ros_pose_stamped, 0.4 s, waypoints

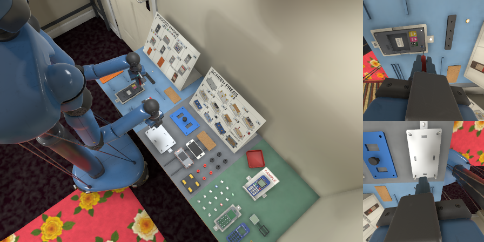R 367 -271 135, 0 0 -100, -99 -15 0, 0. L 464 43 96, 1 0 -100, 96 -27 1, 14. Base. Camera 151 -775 1407, 25 31 -92, 79 -62 0
right_pose: {position: {x: 0.3666, y: -0.2710, z: 0.1354}, orientation: {x: 0.760, y: -0.650, z: 0.000, w: 0.003}}
right_gripper: {position: 0.0000}
left_pose: {position: {x: 0.4636, y: 0.0431, z: 0.0964}, orientation: {x: 0.798, y: 0.603, z: 0.002, w: 0.002}}
left_gripper: {position: 0.0138}
base: {forward: 0.0000, left: 0.0000, turn_left: 0.000}

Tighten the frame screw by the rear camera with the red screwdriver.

right_pose: {position: {x: 0.3671, y: -0.2709, z: 0.1353}, orientation: {x: 0.759, y: -0.650, z: 0.000, w: 0.003}}
right_gripper: {position: 0.0004}
left_pose: {position: {x: 0.4645, y: 0.0420, z: 0.0931}, orientation: {x: 0.938, y: 0.346, z: 0.000, w: 0.001}}
left_gripper: {position: 0.0005}
base: {forward: 0.0000, left: -0.0002, turn_left: 0.000}
